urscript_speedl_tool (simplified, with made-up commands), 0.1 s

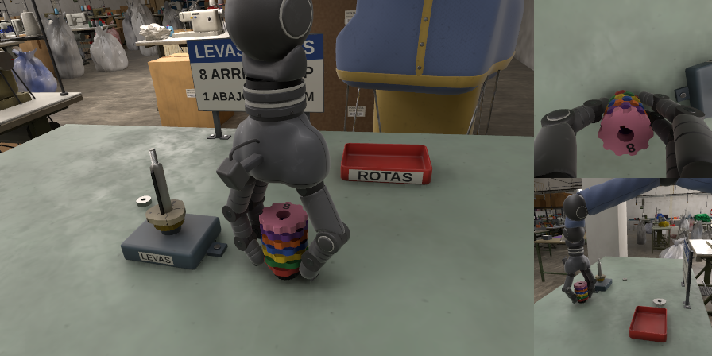R 1 284 351, 0 100 0, -78 0 63, 44, tips 0 -32 176, 15 34 178, -15 34 178. Camera 315, -4 46 89, 100 8 0

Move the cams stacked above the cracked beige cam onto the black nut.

speedl(in_tool([0.001, -0.001, -0.006, 0.00, 0.00, 0.00]), a=5)
rq_move(179)
set_thumb([0.000, -0.022, 0.000])
set_index([0.000, 0.021, 0.000])
set_middle([0.000, 0.021, 0.001])
